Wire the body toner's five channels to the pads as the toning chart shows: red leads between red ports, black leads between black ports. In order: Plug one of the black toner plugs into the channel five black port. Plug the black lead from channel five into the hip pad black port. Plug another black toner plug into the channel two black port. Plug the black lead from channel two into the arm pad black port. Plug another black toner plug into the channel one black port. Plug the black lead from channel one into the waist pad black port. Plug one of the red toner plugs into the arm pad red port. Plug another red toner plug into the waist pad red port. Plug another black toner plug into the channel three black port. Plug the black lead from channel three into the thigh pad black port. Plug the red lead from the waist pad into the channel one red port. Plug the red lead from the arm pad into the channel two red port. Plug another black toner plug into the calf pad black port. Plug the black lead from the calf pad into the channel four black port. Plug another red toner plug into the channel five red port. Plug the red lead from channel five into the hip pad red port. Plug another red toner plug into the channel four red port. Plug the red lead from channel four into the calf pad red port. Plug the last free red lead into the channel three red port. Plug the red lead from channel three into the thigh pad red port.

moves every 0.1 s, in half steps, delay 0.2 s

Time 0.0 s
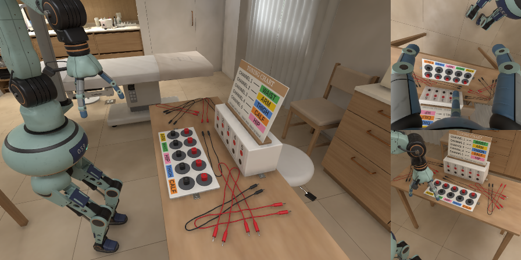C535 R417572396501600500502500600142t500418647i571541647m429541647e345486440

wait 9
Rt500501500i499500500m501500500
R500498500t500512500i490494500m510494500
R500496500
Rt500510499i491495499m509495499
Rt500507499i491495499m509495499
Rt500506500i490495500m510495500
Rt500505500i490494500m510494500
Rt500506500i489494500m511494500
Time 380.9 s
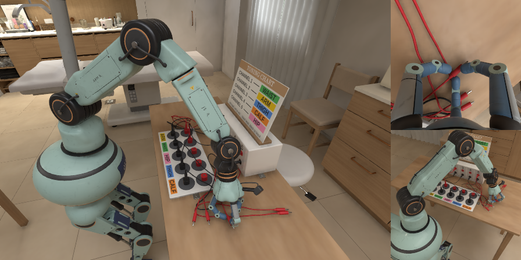C535 R525652338508593465426482436020t500482633i516509633m484509633e470526383

hold
Rm501500500
Rt500496502
Ri500501502
hold
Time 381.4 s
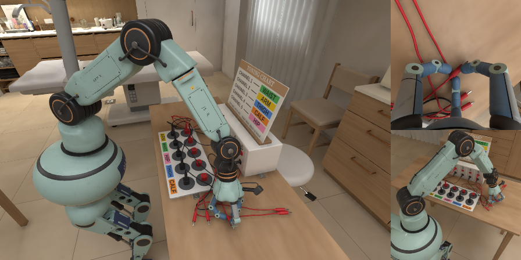C535 R526652338508593465426482436021t500482633i516509632m484509633e470526383

hold
Rm500499500
hold
hold
R498506500
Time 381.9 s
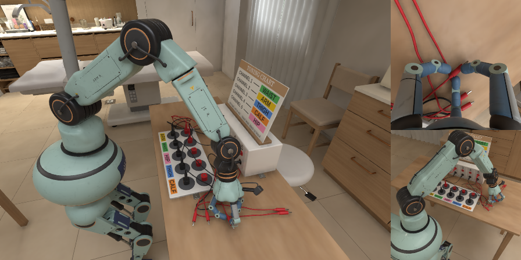C535 R525652338508593465426482436021t500481632i516509633m484509633e470526383

R498502498t500497503
R498504498m500501500
R498510498i500500501m500501500
Rt500504501i495497500m505498500
Rt500505500i495497500
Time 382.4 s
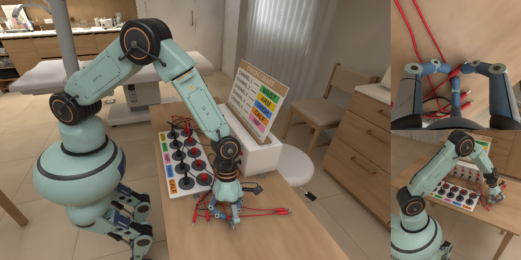C535 R525652338508593465426482436021t500481633i515510633m484509633e470526383

Rt500505500m504497500
R498510500t500505499i496497500m499500499
Rt500505499m499500499
Rt500505499i497498501
Rt500505500
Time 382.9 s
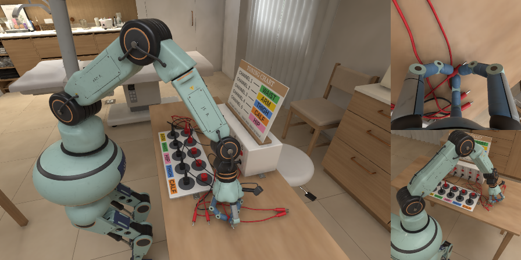C535 R525652338508593465426482436012t500487633i511507631m487508633e470526383

Rt500500499
R498510500t500499499i497498501
hold
hold
Ri501500501
